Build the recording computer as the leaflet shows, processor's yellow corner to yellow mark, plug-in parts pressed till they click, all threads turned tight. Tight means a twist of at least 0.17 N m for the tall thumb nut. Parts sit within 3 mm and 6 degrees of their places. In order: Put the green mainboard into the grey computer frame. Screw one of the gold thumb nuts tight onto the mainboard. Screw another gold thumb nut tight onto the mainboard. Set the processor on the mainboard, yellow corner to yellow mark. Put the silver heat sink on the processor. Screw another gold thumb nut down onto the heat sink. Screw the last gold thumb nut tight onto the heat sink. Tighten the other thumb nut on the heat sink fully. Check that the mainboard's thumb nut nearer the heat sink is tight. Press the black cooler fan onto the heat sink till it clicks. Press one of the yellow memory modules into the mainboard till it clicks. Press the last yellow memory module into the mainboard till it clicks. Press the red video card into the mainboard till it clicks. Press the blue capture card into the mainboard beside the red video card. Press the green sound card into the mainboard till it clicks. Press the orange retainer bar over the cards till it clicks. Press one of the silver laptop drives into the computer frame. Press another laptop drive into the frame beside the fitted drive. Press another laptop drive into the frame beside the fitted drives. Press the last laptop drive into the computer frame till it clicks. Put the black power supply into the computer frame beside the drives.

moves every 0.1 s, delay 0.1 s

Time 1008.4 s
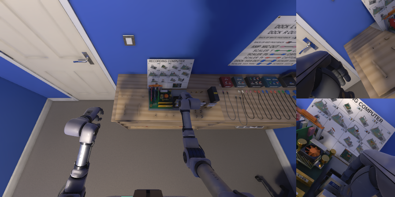C566 R574705341498600504500496600003t514537624i521555626m505555625r488543556l472540551e562651236 L420672296500600500503500400021t515471625i522435625m505436625r489460566l473463559e417649194 E500566

R498511496
R498513495499500500500
R497515494t507541476
R497517493
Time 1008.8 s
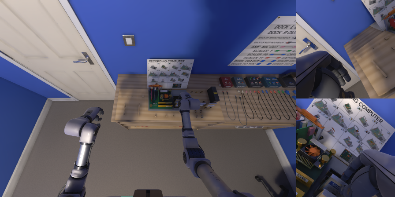C566 R574705341499600505500495600003t514537624i521555626m505555625r488543556l472540551e562651235 L420672296500600500503500400021t515471625i522435625m505436625r489460566l473463559e417649194 E500566

R496519492
R499501499499500500500
R499500499
hold
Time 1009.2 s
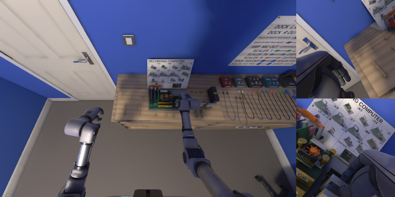C566 R574705341499600505500495600003t514537624i521555626m505555625r488543556l472540551e562651235 L420673296500600500503500400021t515471625i522435625m505436625r489460566l473463559e417649194 E500566

hold
hold
hold
R500501500499500501500
Rt505532485i498482492m500485492
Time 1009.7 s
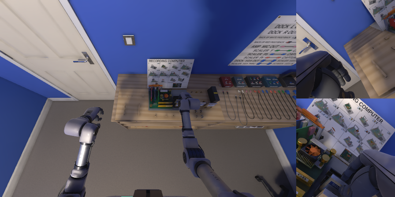C566 R574705341499600505500495600003t514537624i521555626m505555625r488543556l472540551e562651235 L420672296500600500503500400021t515471625i522435625m505436625r489460566l473463559e417649194 E500566

Rt501512497i499494498m500495498
Rt500499500i500501500m500501500
hold
Rt500500499i500501500
